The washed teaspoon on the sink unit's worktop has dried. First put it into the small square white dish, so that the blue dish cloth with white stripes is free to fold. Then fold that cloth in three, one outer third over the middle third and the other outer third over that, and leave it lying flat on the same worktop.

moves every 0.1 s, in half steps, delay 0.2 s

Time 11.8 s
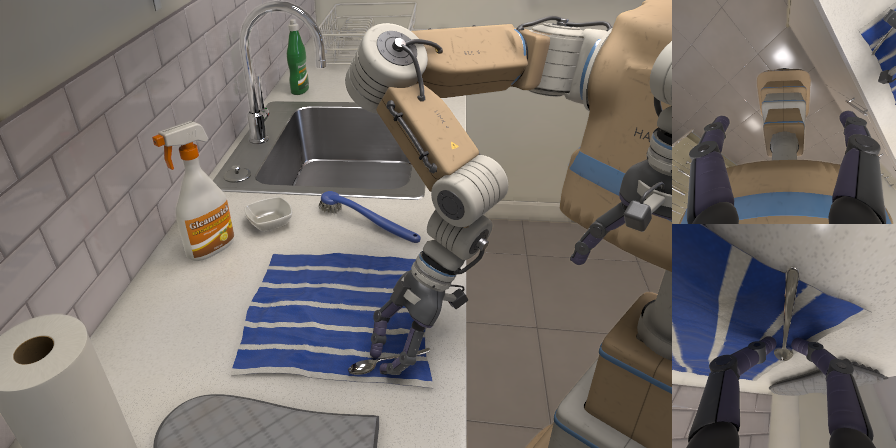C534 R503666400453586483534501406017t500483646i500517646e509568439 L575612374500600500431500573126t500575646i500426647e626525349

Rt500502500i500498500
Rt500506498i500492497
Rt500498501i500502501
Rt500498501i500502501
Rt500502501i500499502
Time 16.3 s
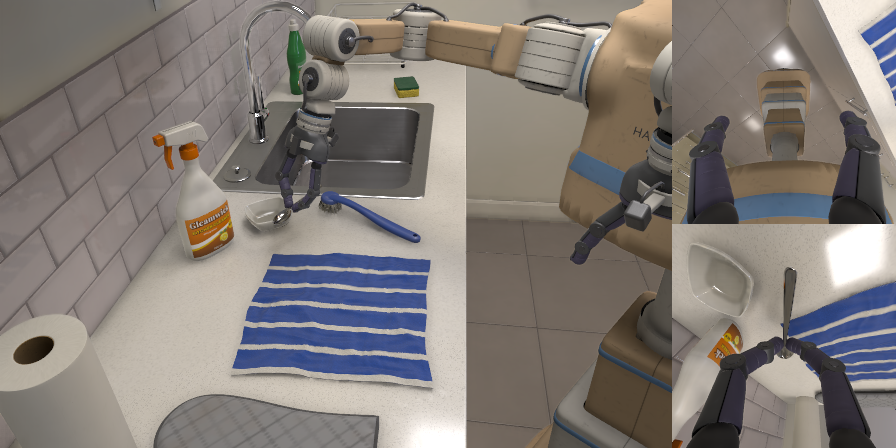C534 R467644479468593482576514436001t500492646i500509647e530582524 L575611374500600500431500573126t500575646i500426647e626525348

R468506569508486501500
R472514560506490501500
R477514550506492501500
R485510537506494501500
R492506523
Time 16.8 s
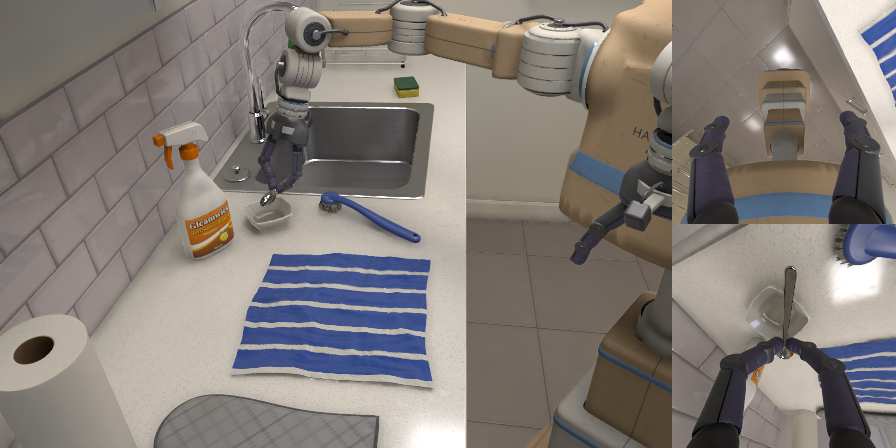C534 R456647502472594483584516449001t500492646i500509647e529579523 L575611374500600500431500573126t500575646i500426647e626525348

R499502510
R502498502
hold
hold
R502506498
R502518498500498500500
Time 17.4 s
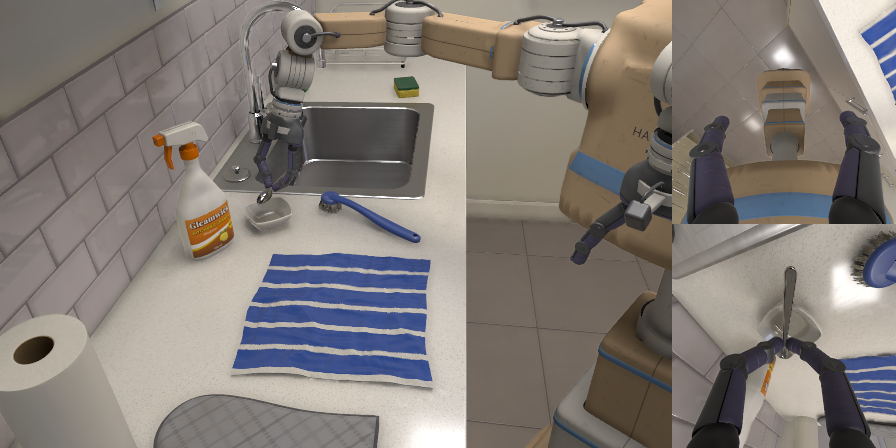C534 R454649506472595485585517451001t500492646i500509647e527579521 L575611374500600500431500573126t500575646i500426647e626525348

R502530498
R500536500
R502532500
R504522500500500502500
R504514500
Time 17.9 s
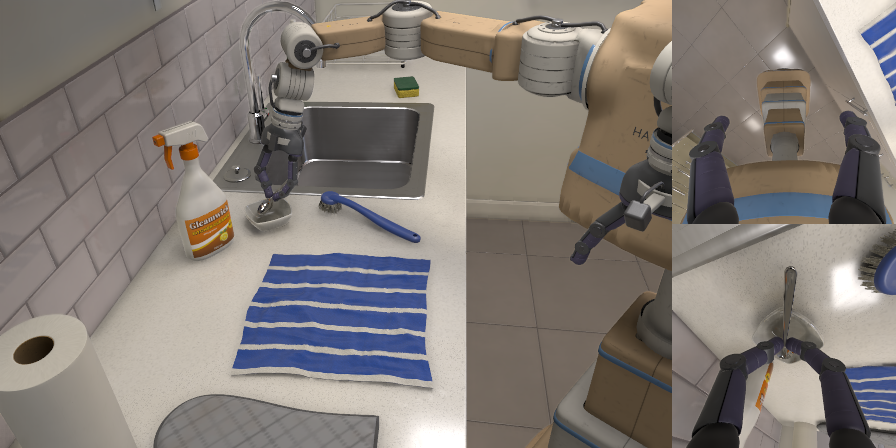C534 R453656506472595484586517452001t500492646i500509647e526579521 L575611374500600500431500573126t500575646i500426647e626525348

R504506500
hold
R504498498
hold
hold
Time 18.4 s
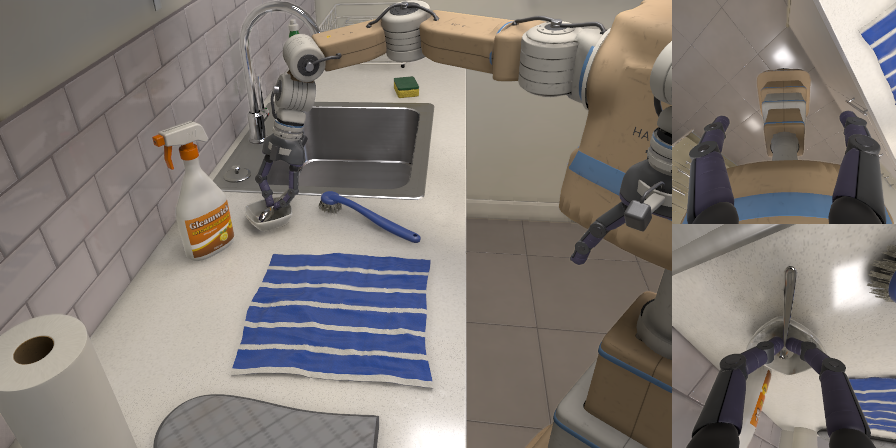C534 R453660506472595484586518452001t500492646i500509647e526580521 L575611374500600500431500573126t500575646i500426647e626525348

Rt500504498i500495498
Rt500501499i500498499
Rt500499500i500501500
Rt500497500i500503500
Rt500495500i500505500
Rt500495500i500504500
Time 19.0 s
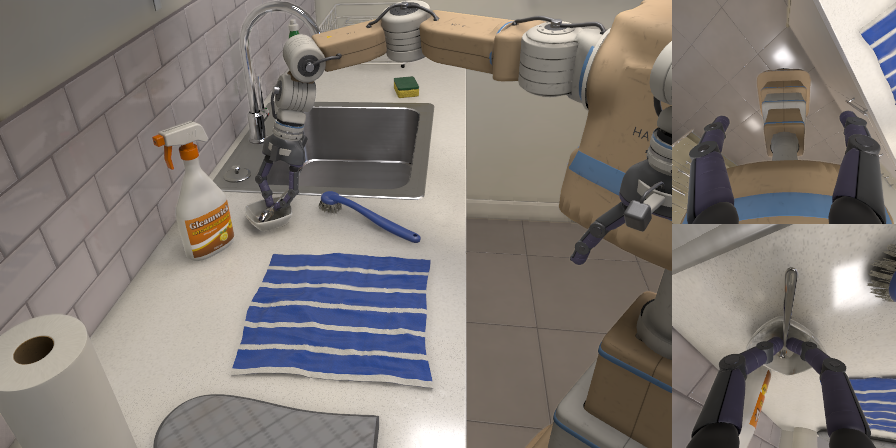C534 R453660506472595484586518452002t500491646i500510647e526580521 L575611374500600500431500573126t500575646i500426647e626525348

Ri500502500
hold
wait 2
R504490500t500488500i500511500
R504482500t500485500i500515500
R504470500t500487500
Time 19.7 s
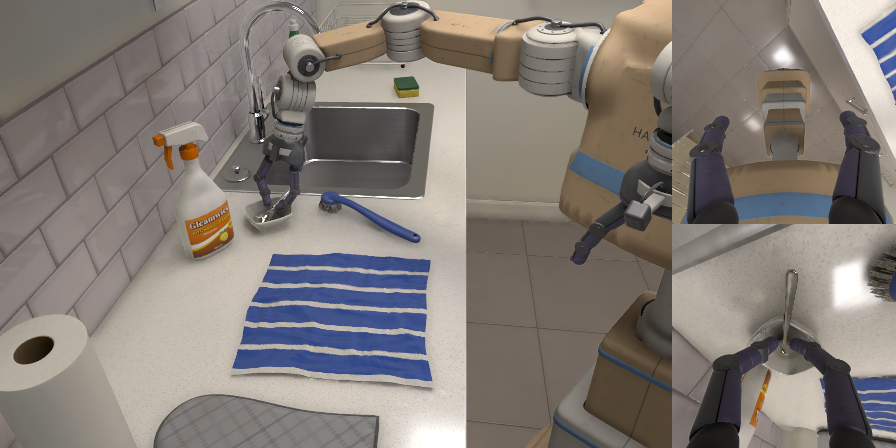C534 R453660506472595484586518452012t500485646i500514647e526580521 L575611374500600500431500573126t500575646i500426647e626525348

R504460500
R506446499
R510438497500498498500
R513452491502496496500
R512468483504496496500
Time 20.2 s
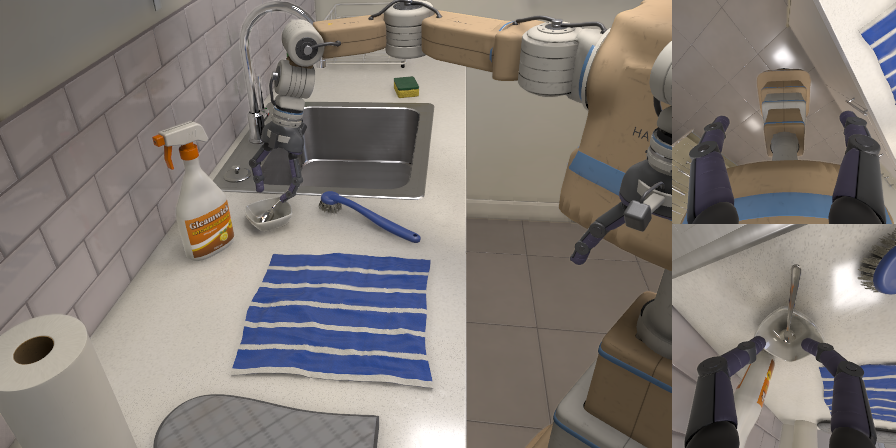C534 R453653506471595484586518452042t500470646i500528647e527579522 L575611374500600500431500573126t500575646i500426647e626525348

R510476481504496496500
R510480481504494496500
R510486481504494496500
R508494483502496496500e491492487
R508500483502496496500e489494487
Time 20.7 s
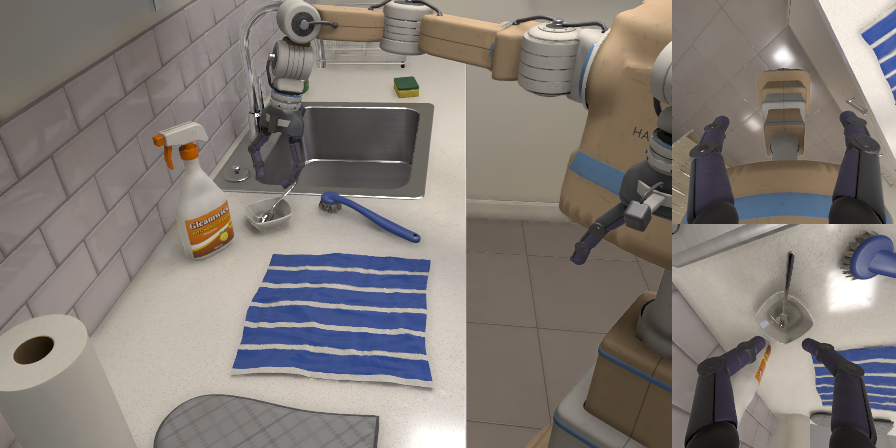C534 R456643503475596486588517455043t500470646i500529647e525578520 L575611374500600500431500573126t500575646i500426647e626525348

R508500483502496498500e491500491
R508500483502496498500e491492489 Le495506506
R507500485502496496500e491494489
R508500483504496496500e489500487
R508500483504496496500e489492487 Le496504504
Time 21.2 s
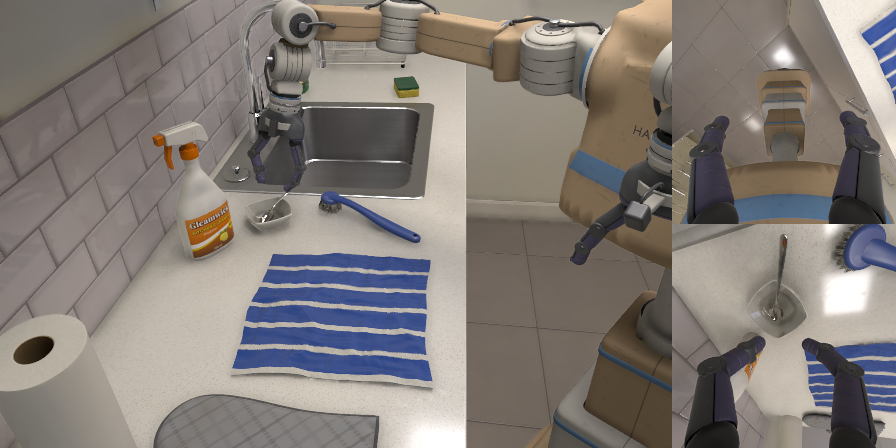C534 R457643498478597488590516459043t500470646i500529647e523576518 L575612374500600500431500573126t500575646i500426647e626525348

R507500485502496498500e491488487
R508500483502494496500e491476487 Le496504504
R508500479502494496500e491468485 Le501500510
R511504467505492494500e488456477
R515508449507486491500e480440458
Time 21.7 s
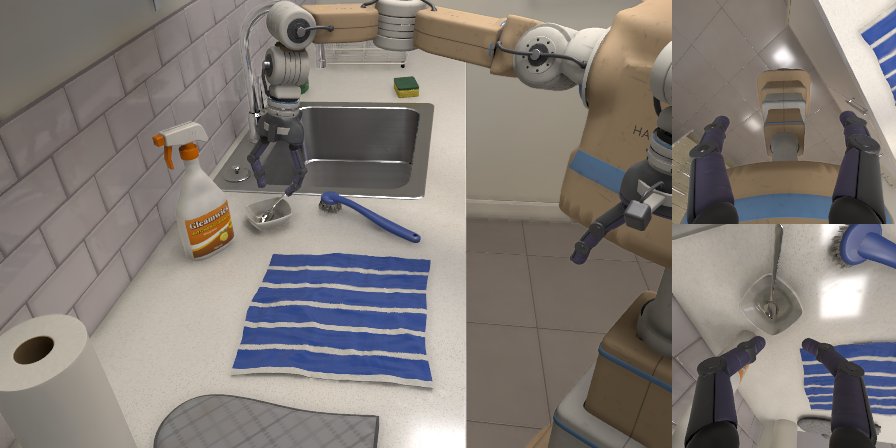C534 R457644495481598490592514462043t500470646i500529647e522573516 L575611374500600500431500573126t500575646i500426647e625525348

R518512435509482489500e469438439
R521518428509480485500
R521520424509480485500
R520518432509482485500
R517512451505488488500
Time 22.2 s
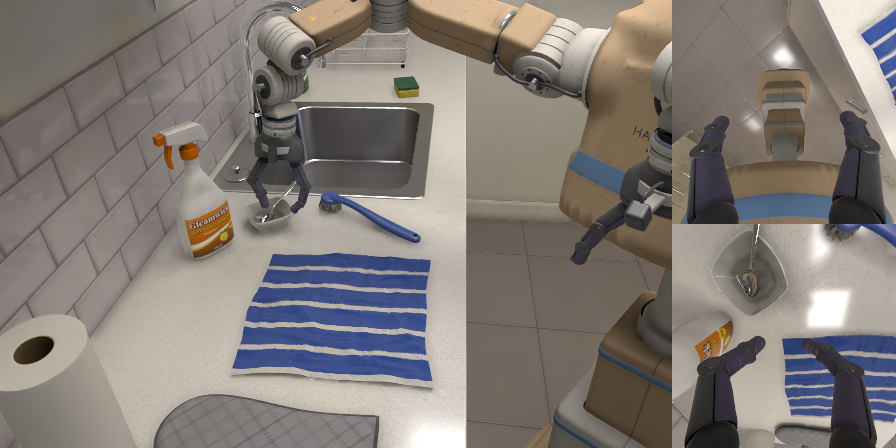C534 R460647481491600495597507476043t500470646i500529647e515559503 L575611374500600500431500573126t500575646i500426647e626525348

R511504473503492494500
hold
R504496500
hold
hold
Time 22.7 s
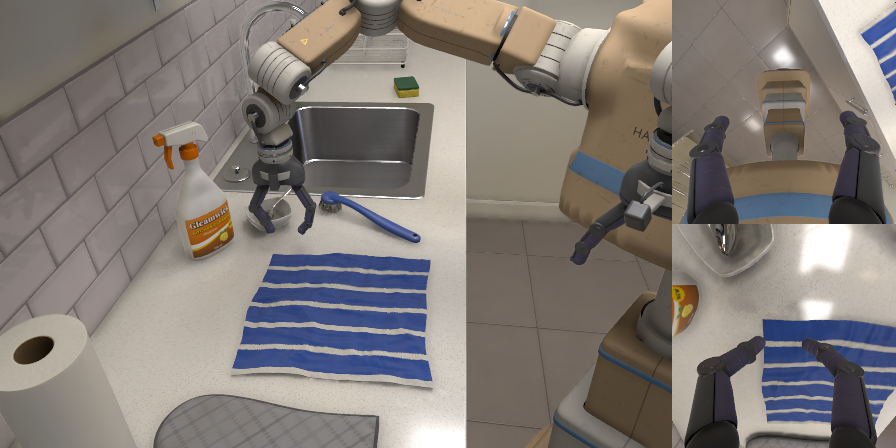C534 R463651469500600501599500486043t500470646i500529647e510557490 L575611374500600500431500573126t500575646i500426647e626525348

hold
hold
hold
R504494502
hold
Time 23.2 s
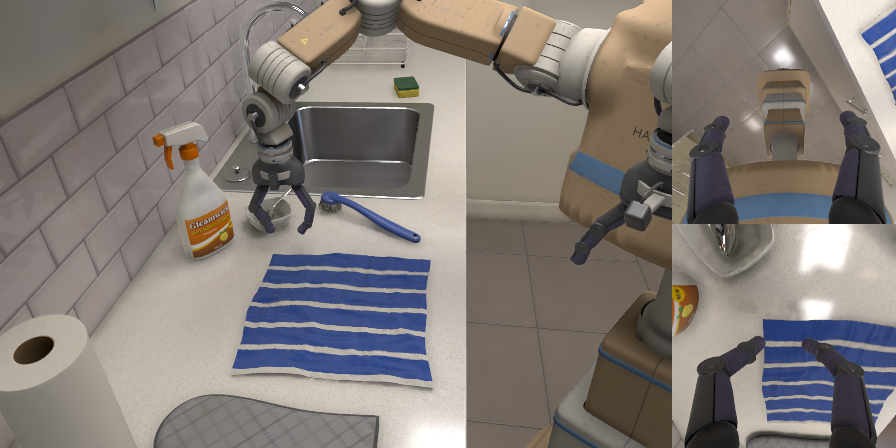C534 R463651470500600500599500486043t500470646i500529647e510557490 L575611374500600500431500573126t500575646i500426647e626525348

hold
hold
R504502500e499504494 L504502500e494510501
R504516500e499508488 L504516500e490530497
R504532500e499520484 L504532498e489548493
R504540500e499530484 L504544498e487558493
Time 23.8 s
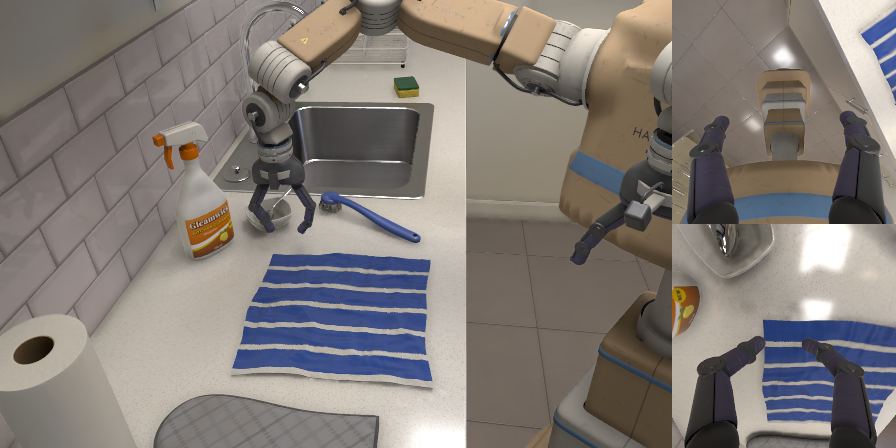C534 R463651470500600500599500486043t500470646i500529647e510557490 L575612374500600500431500573126t500575646i500426647e626526348

R504540500e499532486 L504544500e487558493
R504530500e501528488 L504534500e488550497
R504516500e501516490 L504518500e490534497
Re499504492 Le492516499
hold
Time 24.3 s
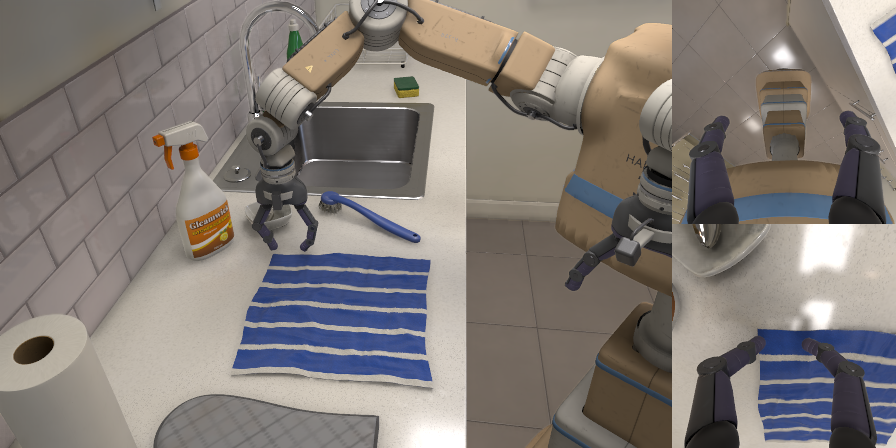C534 R463661470500600501599500486043t500470646i500529647e510563487 L575622374500600500431500573126t500575646i500426647e623539345

hold
hold
R504502500
R506508499498502500500
R506512499
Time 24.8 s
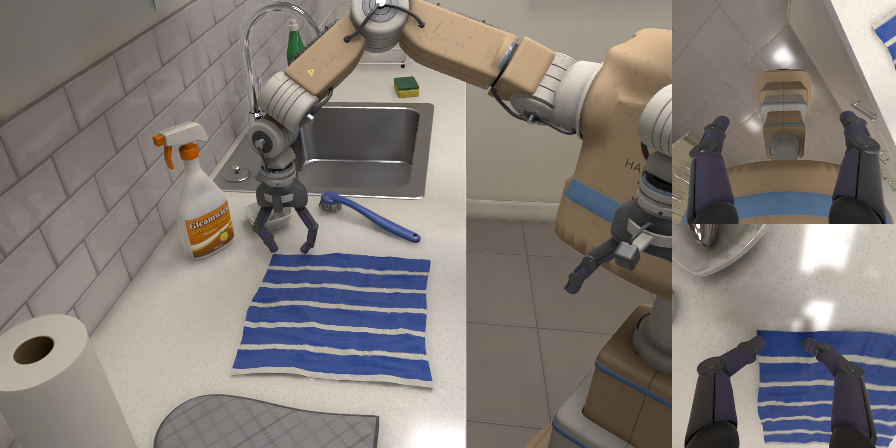C534 R463663470500600500599500486043t500470646i500529647e511563486 L575623374500600500431500573126t500575646i500426647e623541345

R504512498
R504508498
R504504498
hold
Ri500501500
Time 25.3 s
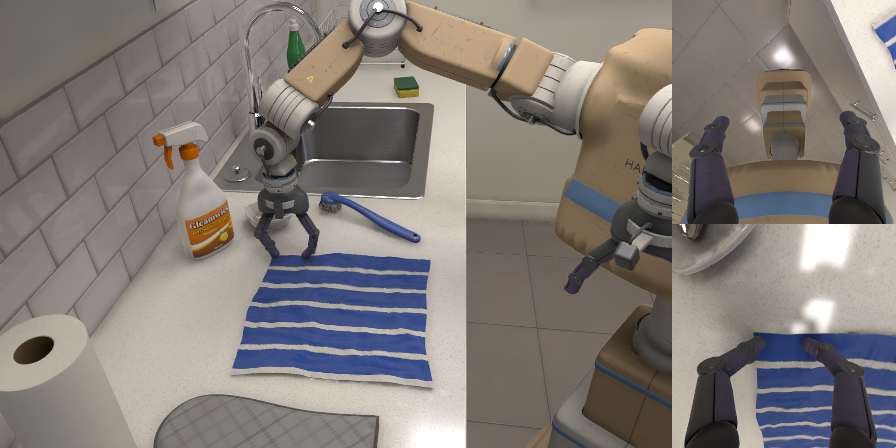C534 R464666469500600500599500485043t500470646i500529647e510565487 L575623374500600500431500573126t500575646i500426647e623541345

hold
hold
R506500501t500505500i500496500
R508500501
R512500499t500505500i500496500
R512502499502500500500t500505500i500496500
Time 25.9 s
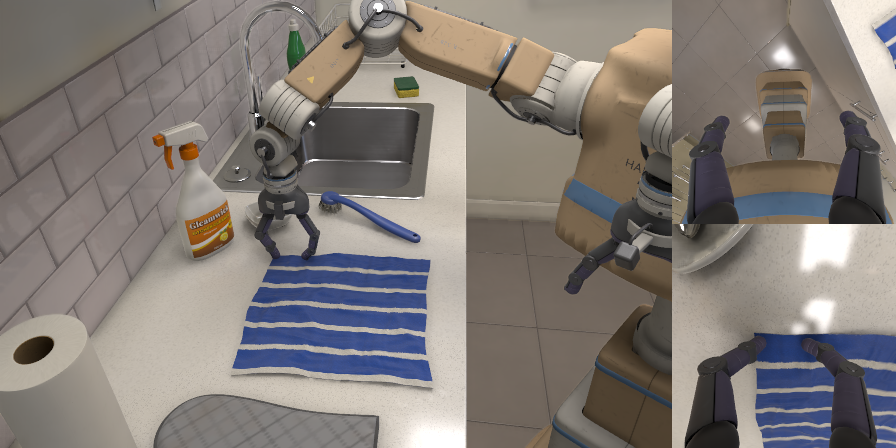C534 R464666469500600500599500486039t500472646i500528646e510565487 L575623374500600500431500573126t500575646i500426647e623541345

R512502501t500505500i500496500
R512500501t500505500i500496501
R512500501t500505500i500496501
R512502501t500504500i500496500
R512502501t500504500i500496500
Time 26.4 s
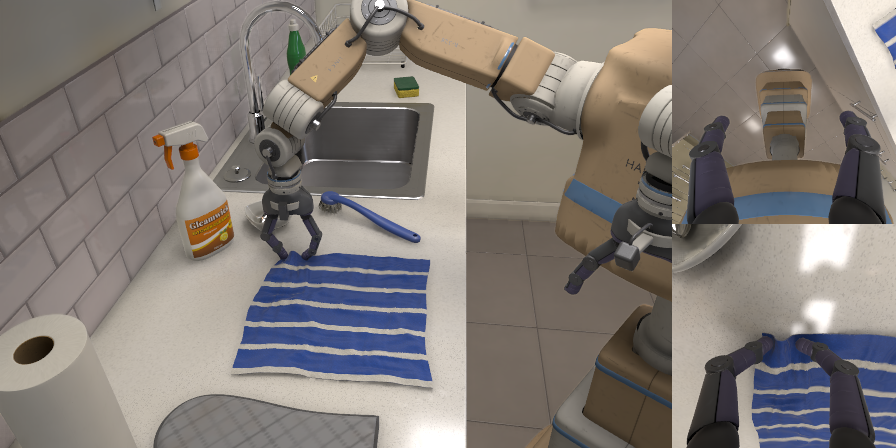C534 R466666469500600500599500486025t500479646i500521646e510565487 L575623374500600500431500573126t500575646i500426647e623541345

R512502501t500504500i500496500
R512502499t500504501i500497501
R512500499t500504501i500497501
R512502501t500504501i500497501
R512502501t500505500i500496500
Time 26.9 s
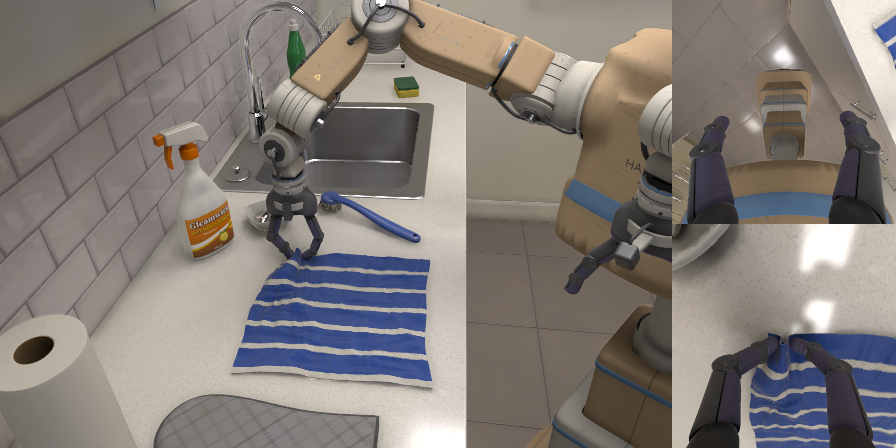C534 R467666469500600500599500486011t500486646i500514646e511564489 L575623374500600500431500573126t500575646i500426647e623541345

R512502501t500505500i500496500
Rt500505500i500496500
Rt500504501i500496501
Rt500499500
Ri500495500
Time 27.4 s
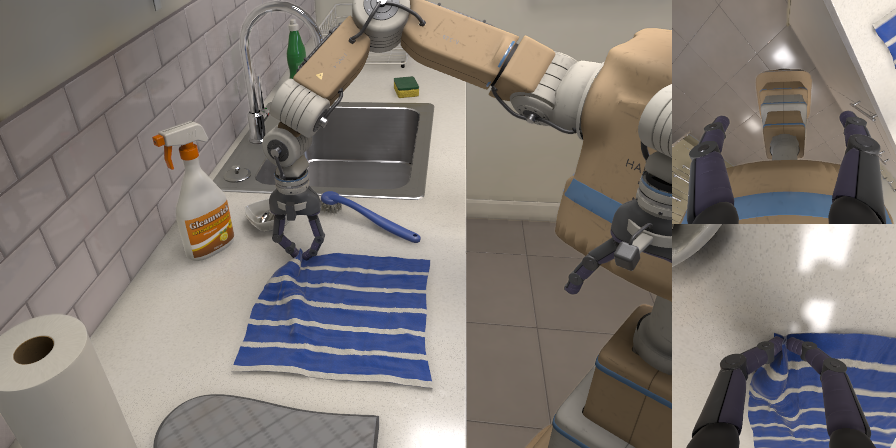C534 R469666468500600500599500486001t500492646i500510646e511564490 L575623374500600500431500573126t500575646i500426647e623541345

R506502503t500511495i500486493
Rt500521490i500474485
Rt500529484i500465476
Rt500527484
hold
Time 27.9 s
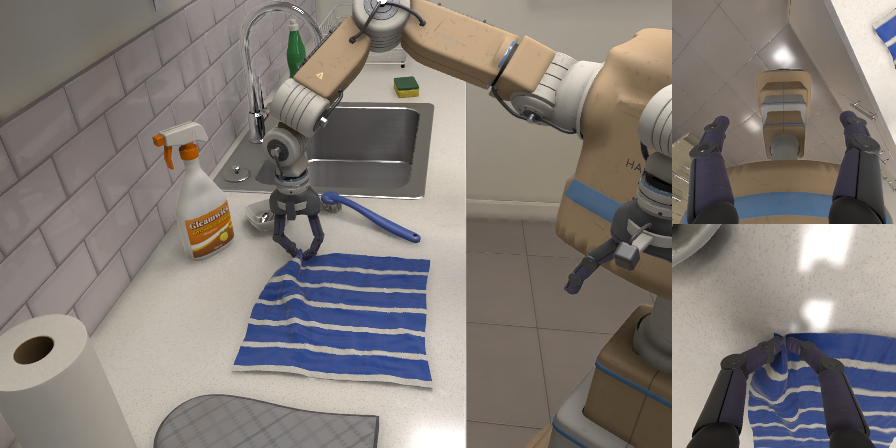C534 R469666468500600500599500486000t500493646i500508647e511564490 L575623374500600500431500573126t500575646i500426647e623541345

hold
R504490496
R505476490500502500500
R504456480500506500500
R503444468498508500500
R504444454498510502500
R505454446498512502500
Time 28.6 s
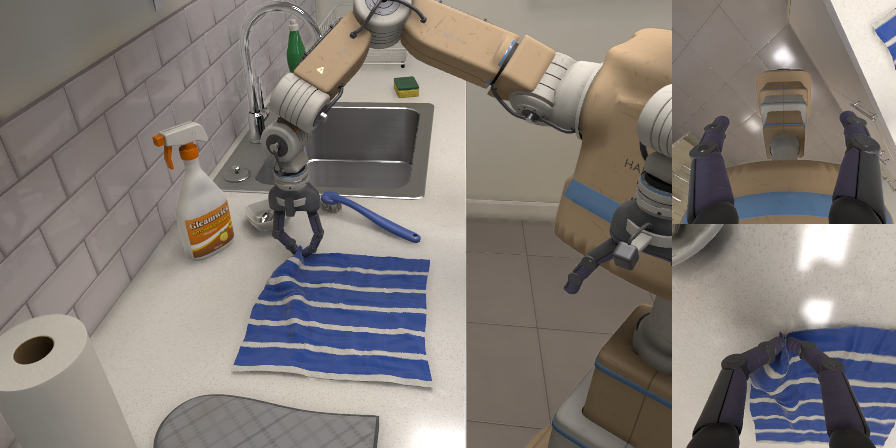C534 R469662466500600500599500484000t500493646i500508647e512561489 L575623374500600500431500573126t500575646i500426647e623541345

R504464440498512502500
R504474434496512502500
R506484432494512503500
R506492430491510505500
R504500432489506505500
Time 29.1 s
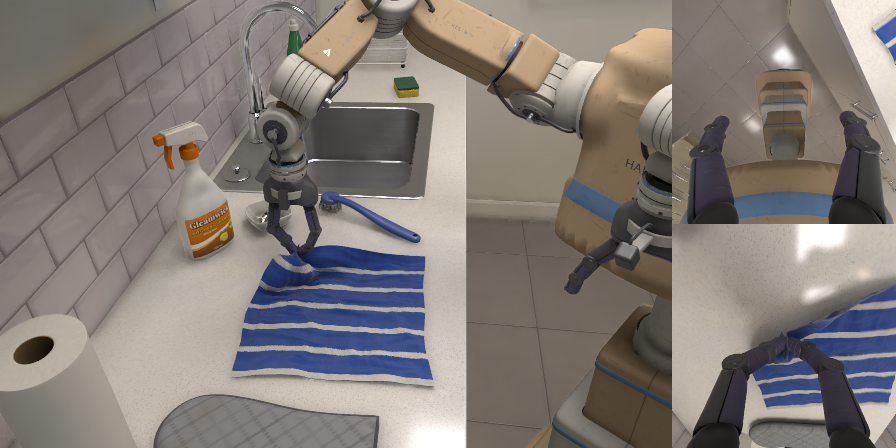C534 R469651451498600498596501473000t500494646i500508647e513556482 L575623374500600500431500573126t500575646i500426647e623541345

R500508432489506505500
R490516439491512505500
R483520448492518503500
R481518462492518501500
R486512481494514501500
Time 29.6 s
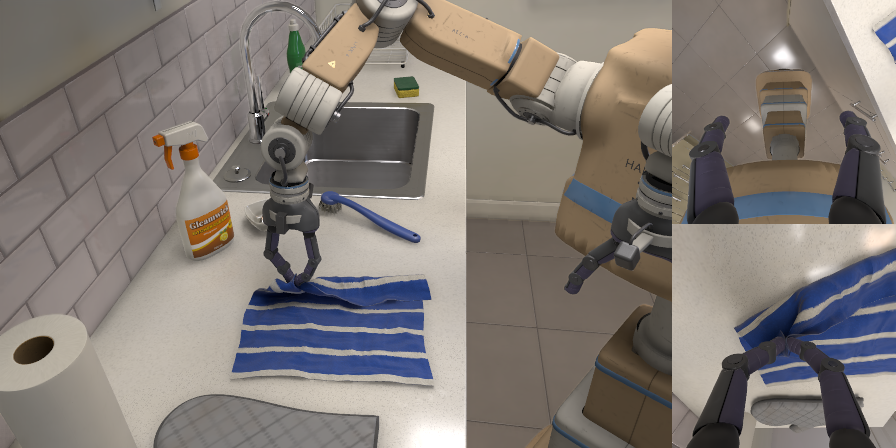C534 R469652434494599491594503466000t500494645i500509647e511558474 L575623374500600500431500573126t500575646i500426647e623541345

R493504491
hold
hold
hold
R500502498500504500500
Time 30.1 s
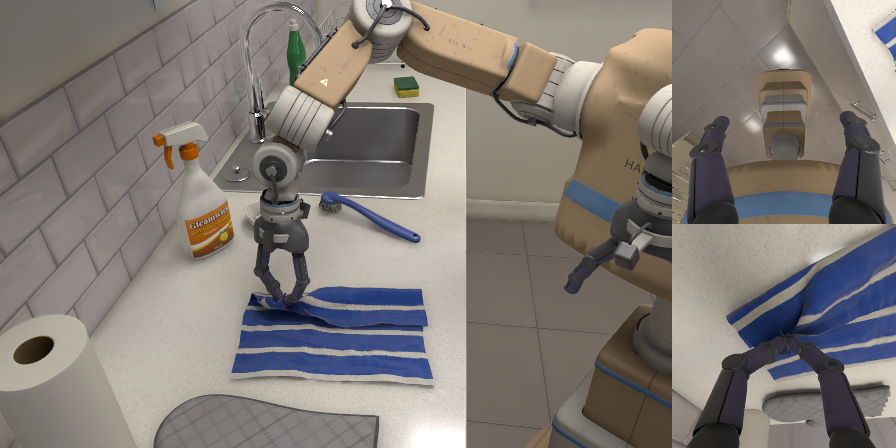C534 R464657427492599488589502455000t500494646i500509647e509561470 L575623374500600500431500573126t500575646i500426647e623541345

R495506493500508502500
R491512487498508502500
R491516485498508502500
R493516489
R497510494
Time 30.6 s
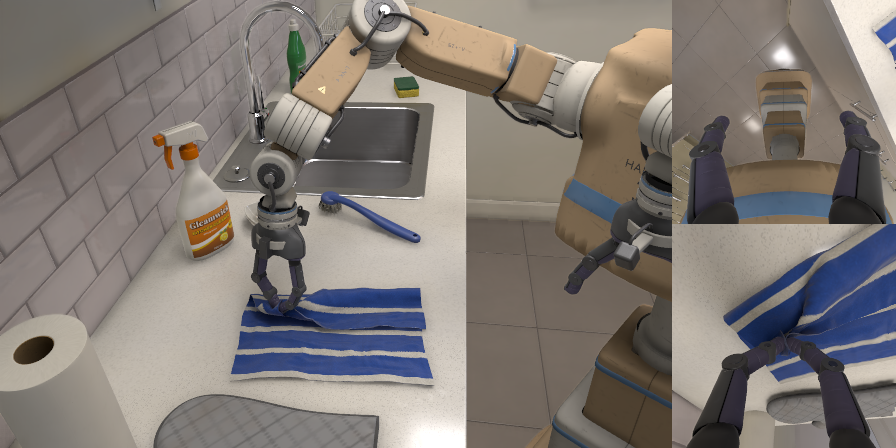C534 R462659425490599487587502451000t500494646i500509647e508563468 L575623374500600500431500573126t500575646i500426647e623541345

R500502498
hold
hold
hold
R500498500t500521487i500468479
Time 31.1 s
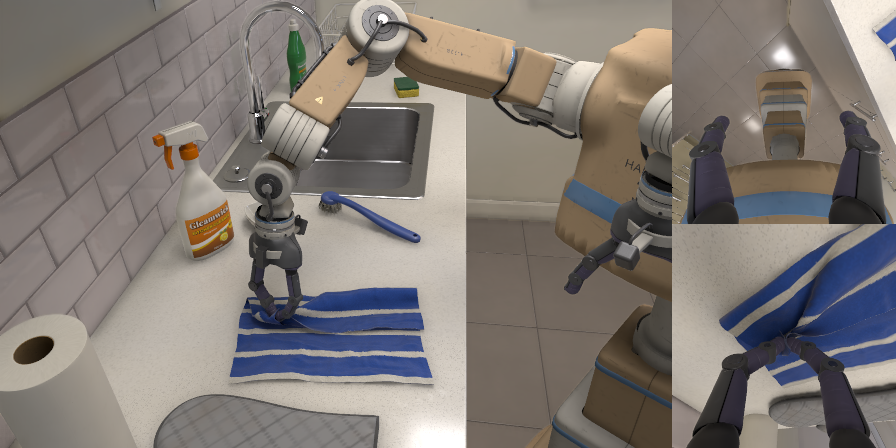C534 R461662424490599487586502449000t500494645i500509647e507565466 L575623374500600500431500573126t500575646i500426647e623541345

R496498502t500504495i500487491
R490496503t500483500i500512499
R486496503t500476501i500521500
R486496503t500475502i500525502
R488496503t500488501i500515501
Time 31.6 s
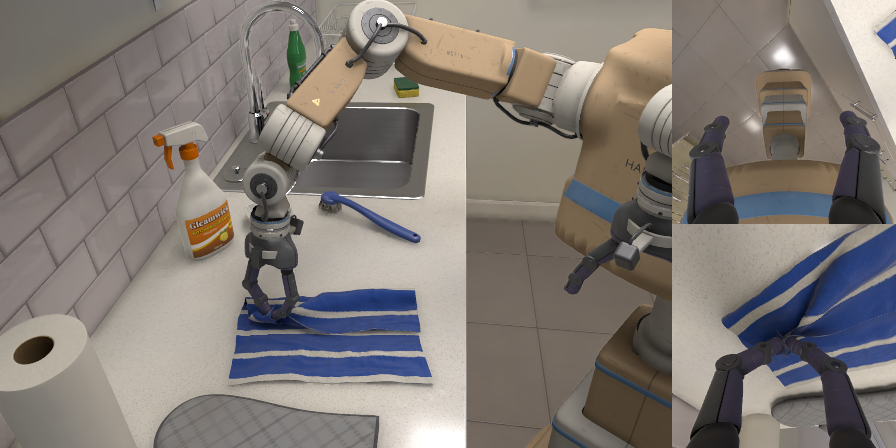C534 R459662424490599487586502449008t500486645i500511645e507566465 L575623374500600500431500573126t500575646i500426647e623541345

R494496501t500497500i500505500
hold
hold
Rt500501500
R504494500
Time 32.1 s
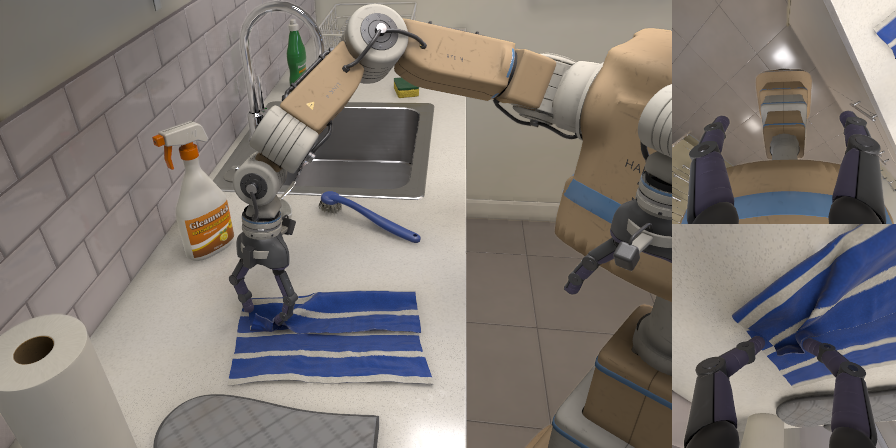C534 R456662425490599487586502449044t500469646i500530646e506567464 L575623374500600500431500573126t500575646i500426647e623541345

R504486500
R504474500
R508456501
R514446499
R518450500
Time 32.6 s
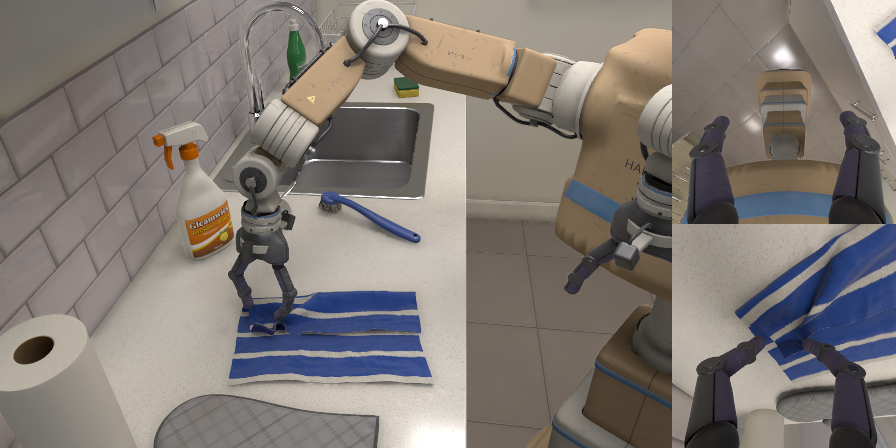C534 R456658425490599487586502449043t500470646i500530646e507566464 L575623374500600500431500573126t500575646i500426647e623541345

R518464500
R512480499
hold
hold
hold
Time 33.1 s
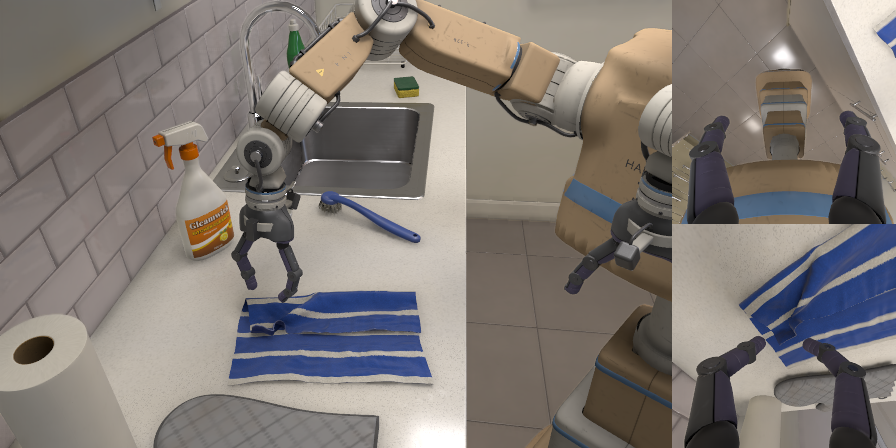C534 R459649424489599487586503449043t500470646i500530646e509559466 L575623374500600500431500573126t500575646i500426647e623541345

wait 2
R504502496498506500500
R505510492496512502500
R505522486494520503500
R508532483492526503500
R507536485492524501500
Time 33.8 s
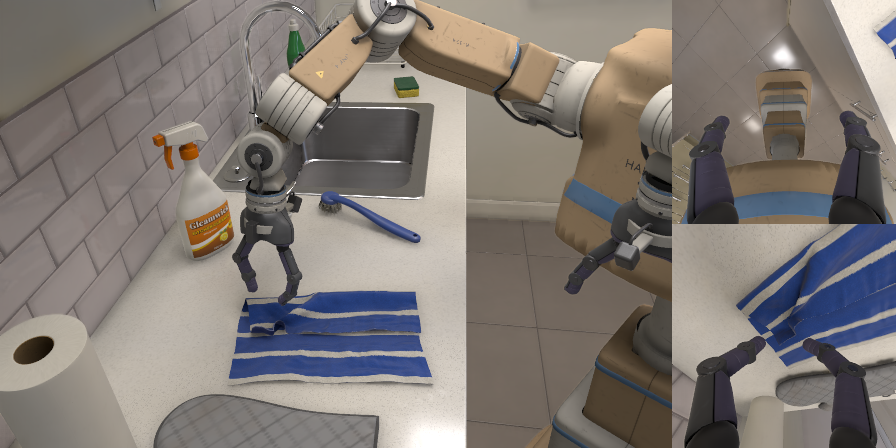C534 R459651423489598486584502446043t500470646i500530646e509560466 L575623374500600500431500573126t500575646i500426647e623541345

R505536486494518501500
R505534492496510502500
R504532498
R504522500
R504516500
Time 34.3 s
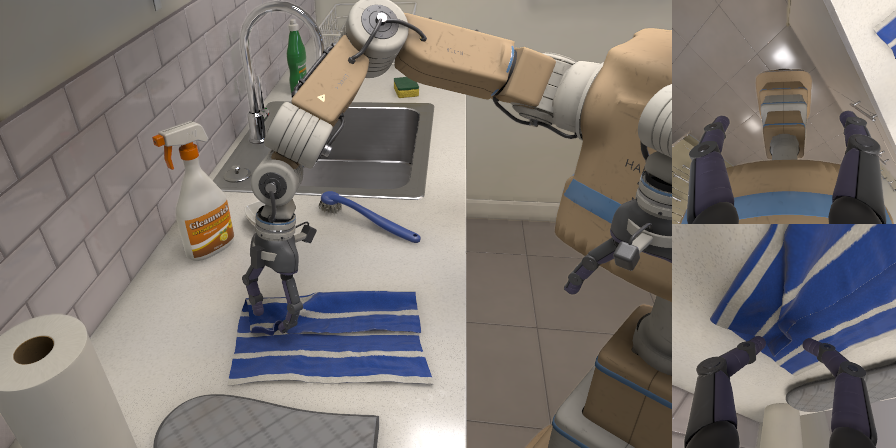C534 R459660419485597483573500431043t500470646i500530646e507566467 L575623374500600500431500573126t500575646i500426647e623541345

R504508500
R502502500
R502498500
hold
hold
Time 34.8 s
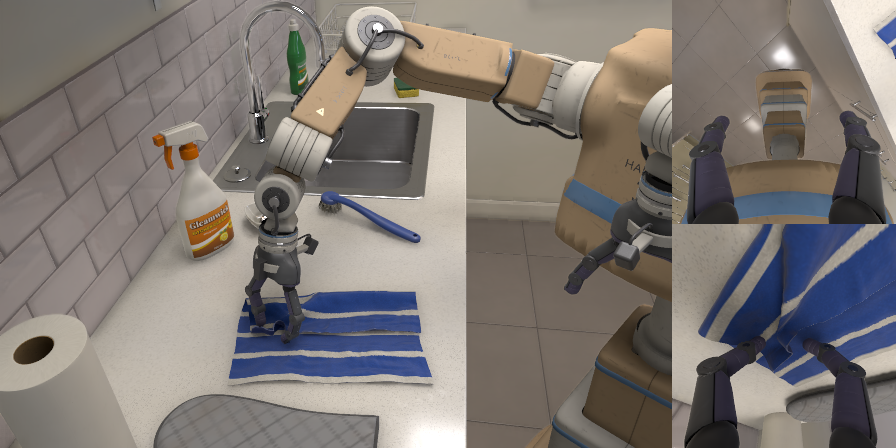C534 R460666419485597483572499431043t500470646i500530646e506569466 L575623374500600500431500573126t500575646i500426647e623541345

R504498500
R504500500
hold
hold
R502498502t500487500i500511500
R497498506t500479500i500516500
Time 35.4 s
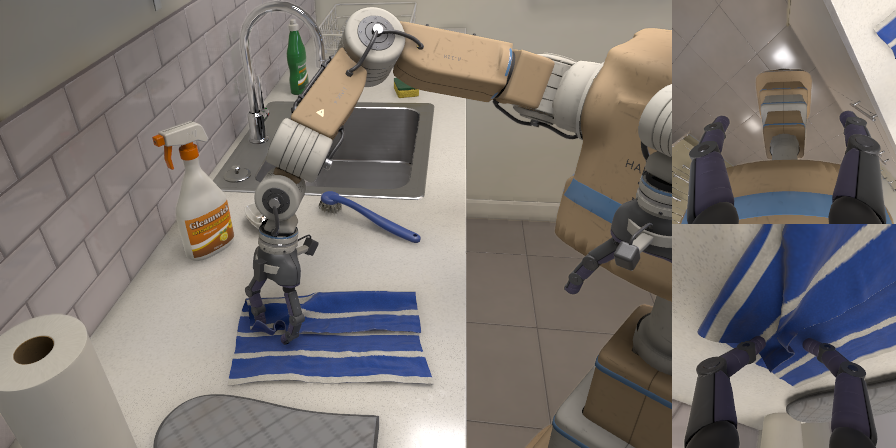C534 R460666419484597483572500431043t500470646i500530646e506569466 L575623374500600500431500573126t500575646i500426647e623541345

R495500510t500478499
R493500509t500484499i500509500
R495498510i500506500
R495498510t500502500i500505500
R497498508t500507501
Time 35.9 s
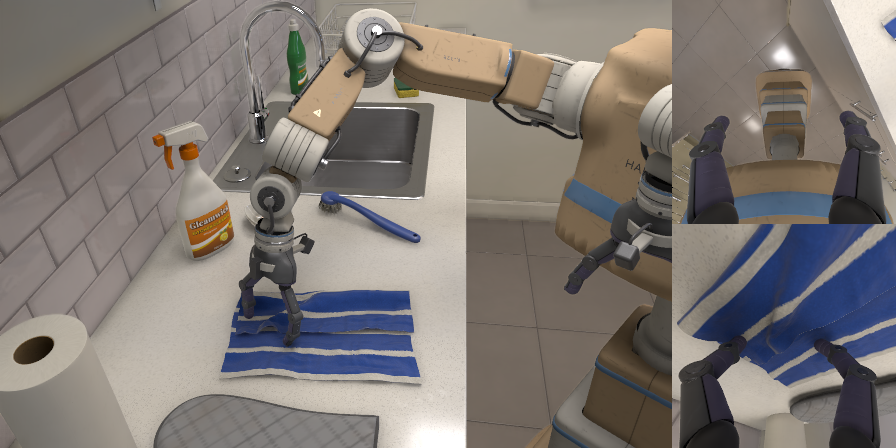C534 R458666421485597483573499431080t500448645i500544646e505570467 L575623374500600500431500573126t500575646i500426647e623541345

R500498504t500508501i500494500
Rt500512500i500483499
R504500498t500518499i500473497
Rt500520498i500473496
Rt500516498i500483497
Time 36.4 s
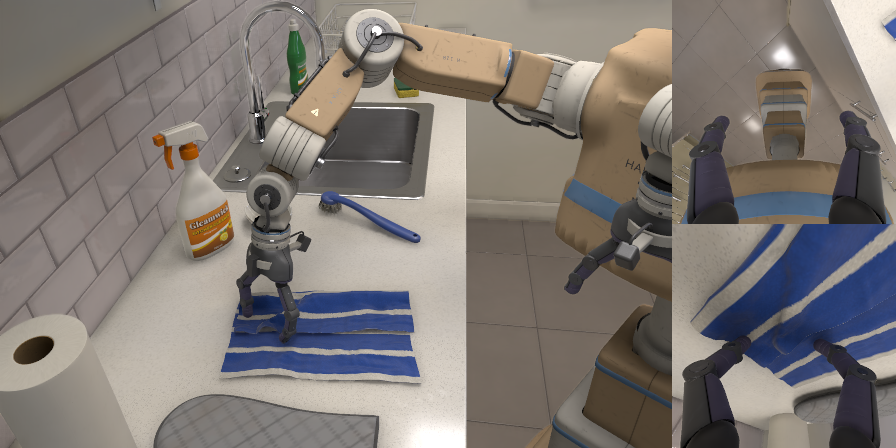C534 R456666422484597483572500431067t500455646i500539646e505570467 L575623374500600500431500573126t500575646i500426647e623541345

Rt500487501i500521502
Rt500479502
Rt500476501
Rt500485500i500512501
R504498500i500508501
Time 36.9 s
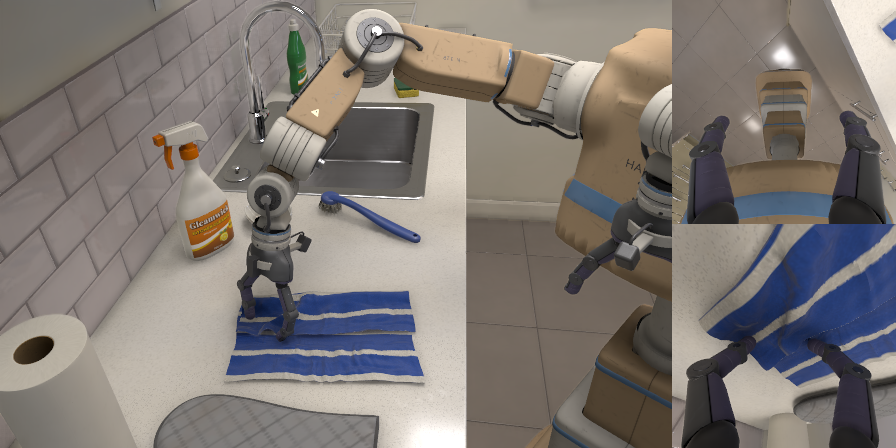C534 R457666422484597483572500431068t500455646i500539646e505570467 L575623374500600500431500573126t500575646i500426647e623541345

R504496500t500497500i500508501
R502494502t500501500i500507500
R498494504t500503500i500506500
R495494508t500505500i500501499
R495492510t500507500i500497500
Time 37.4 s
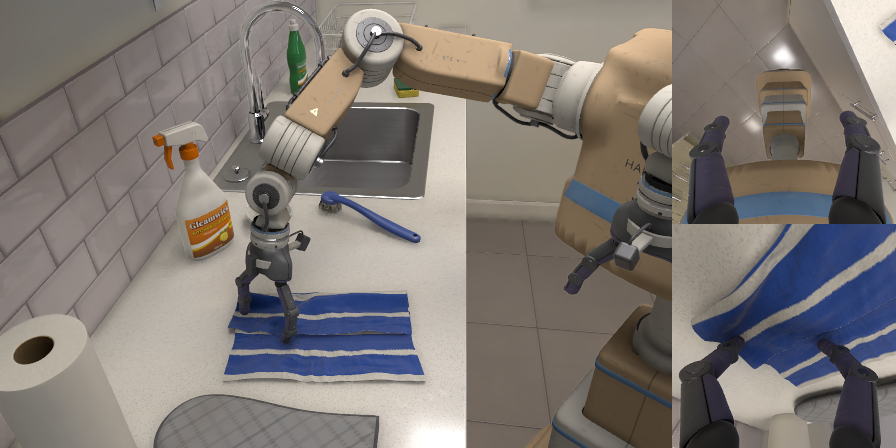C534 R456666423485597483572499431087t500446646i500549647e505570467 L575623374500600500431500573126t500575646i500426647e623541345

R495492508
R497488506i500497500
R500476502
R504458498
R511442495
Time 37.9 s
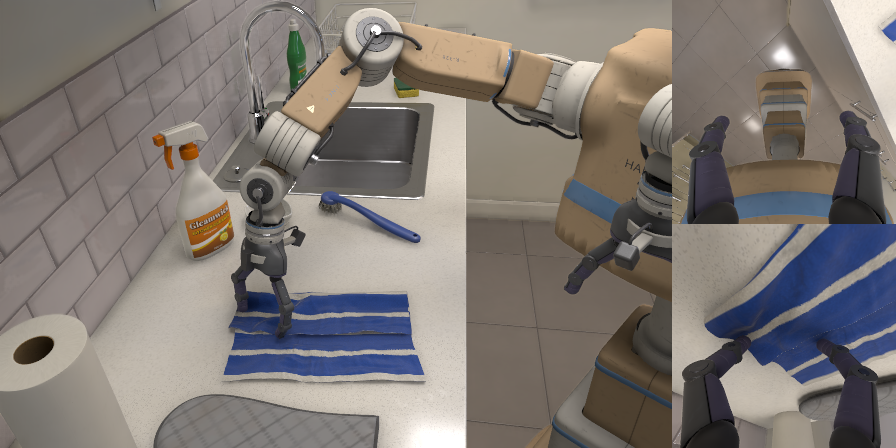C534 R454665425485597483573499431078t500453646i500547647e505570468 L575623374500600500431500573126t500575646i500426647e623541345

R511444493
R508470497
hold
hold
hold
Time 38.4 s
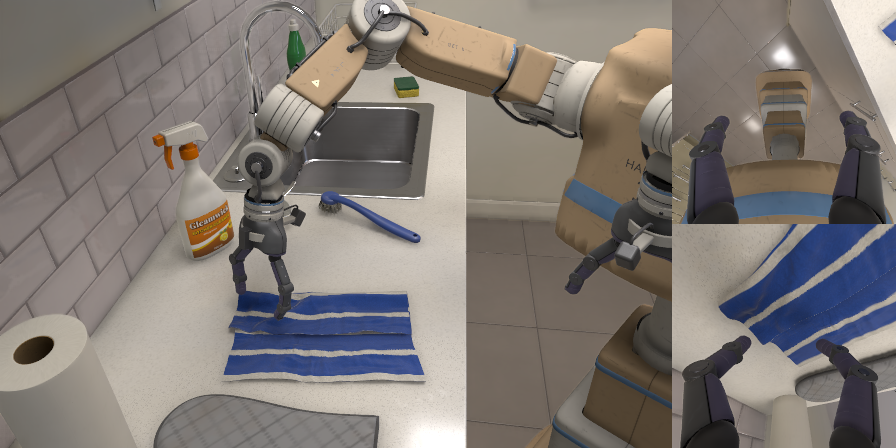C534 R455654424484597483572500431077t500453646i500546646e508564469 L575623374500600500431500573126t500575646i500426647e623541345

hold
hold
R504496498
hold
hold
hold
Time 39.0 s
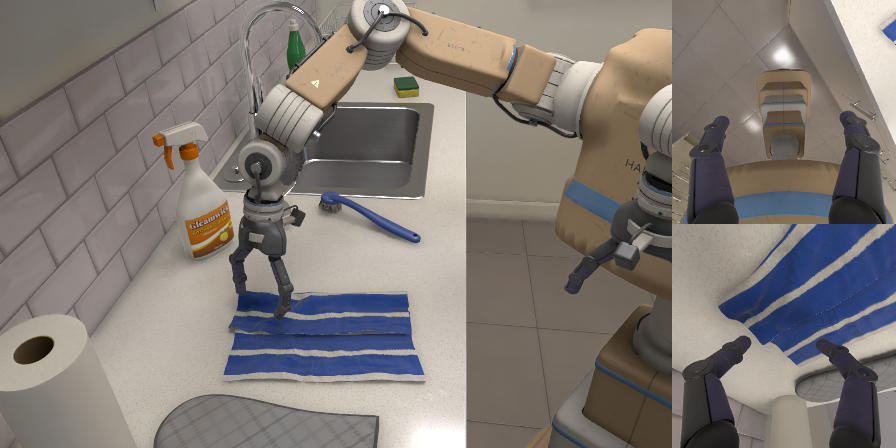C534 R455654423485597483573499431077t500453646i500546646e508564469 L575623374500600500431500573126t500575646i500426647e623541345

R517494494500496500500t500508500i500489500
R534492483500488500500t500509500i500488500
R555488471498480502500t500508500i500488500
R572484460498472502500t500511500i500495500
R585482454498466502500t500504500i500495500
R589484450498466500500t500504500i500495500
